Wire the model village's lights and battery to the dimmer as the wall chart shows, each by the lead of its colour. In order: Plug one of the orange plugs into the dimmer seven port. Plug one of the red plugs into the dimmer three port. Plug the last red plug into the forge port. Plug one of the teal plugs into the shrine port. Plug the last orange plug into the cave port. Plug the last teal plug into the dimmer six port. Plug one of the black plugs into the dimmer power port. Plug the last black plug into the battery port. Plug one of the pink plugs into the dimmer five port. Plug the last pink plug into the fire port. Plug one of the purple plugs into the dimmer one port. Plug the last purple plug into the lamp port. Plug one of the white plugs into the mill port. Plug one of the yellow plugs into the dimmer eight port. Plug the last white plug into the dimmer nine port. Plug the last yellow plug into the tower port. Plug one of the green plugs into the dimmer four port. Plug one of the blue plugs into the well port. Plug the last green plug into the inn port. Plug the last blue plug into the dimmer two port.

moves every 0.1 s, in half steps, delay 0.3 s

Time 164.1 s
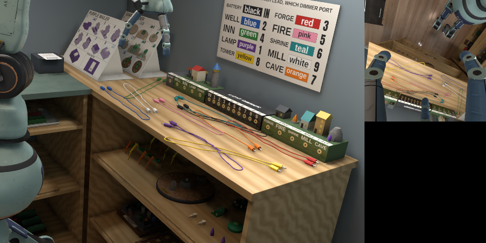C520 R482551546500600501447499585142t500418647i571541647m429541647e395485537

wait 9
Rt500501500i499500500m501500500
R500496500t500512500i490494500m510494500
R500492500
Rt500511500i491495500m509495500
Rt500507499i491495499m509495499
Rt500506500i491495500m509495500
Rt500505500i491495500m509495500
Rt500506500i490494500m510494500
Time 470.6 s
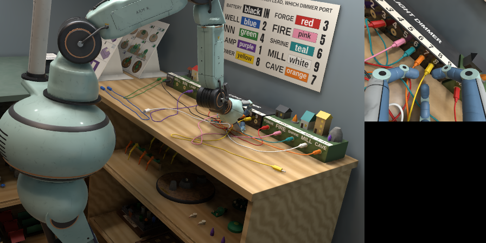C520 R568624621558546567578494437029t500478633i519511633m479511634e510510575

R460468469
R447458459
R443454458498498499500
R444456461494496498500
R449464475481490493500
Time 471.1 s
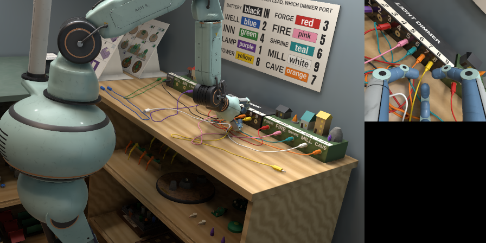C520 R563620617558546567578494437027t500478633i519511633m481511633e508505572

R455472494467484486500
R460480511456476482500
R463486519448470479500
R463488521446466478500
R464490523445464480500
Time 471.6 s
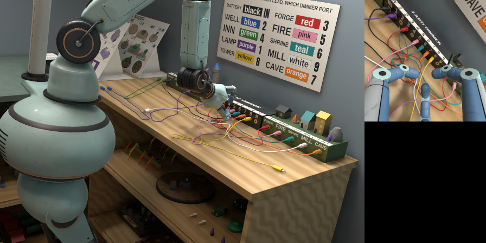C520 R549609609556552564581481444027t500478633i519511633m482511632e498491568

R464490523447462481500
R464490523450460484500
R465492521452456485500
R465492521452454487500
R467494522454452487500
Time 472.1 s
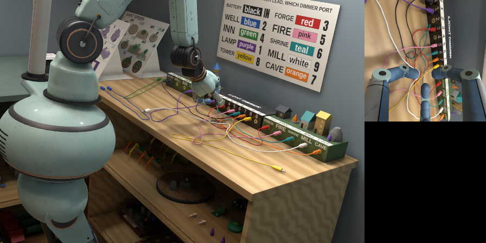C520 R540607614551568553585449484027t500478633i519511633m482511632e482479574

R468494523457450489500
R472496518462454493500
R476496515468458495500
R478498513474464495500
R483500511478472496500
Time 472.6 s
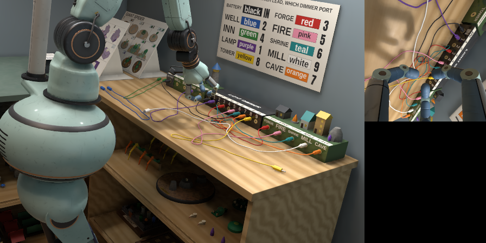C520 R529605620541583538567445549027t500478633i519511633m482511632e471474577

R486500510482474498500
R486500510482474498500
R484502509482474498500
R484500509482474498500
R486500510483474500500
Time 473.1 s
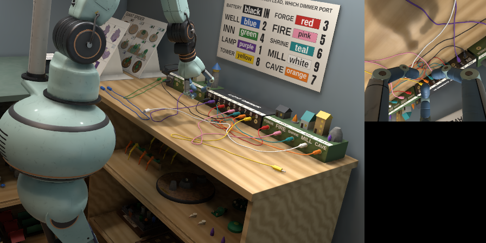C520 R523604623534590529544458579027t500478633i519511633m482511632e467472578

R486500510483472500500
R481502510480468501500
R480500514477464500500
R477502517472458501500
R472502518470450502500
